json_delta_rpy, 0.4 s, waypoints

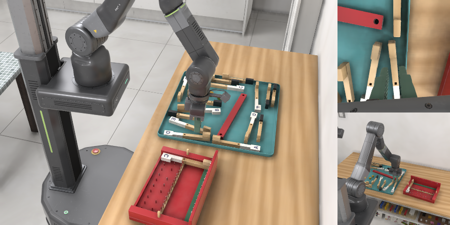R 496 -166 62, 0 0 -100, 3 -100 0, 17. Base. Camera 610 -1197 965, -16 76 -63, 98 20 -1

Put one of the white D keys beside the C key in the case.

{"arm": {"position": {"x": 0.7, "y": 0.5, "z": -38.6}, "rotation": {"roll": 0.0, "pitch": 0.1, "yaw": 0.0}}, "base": {"forward": 0.0, "left": -0.2, "turn_left": 0.0}}
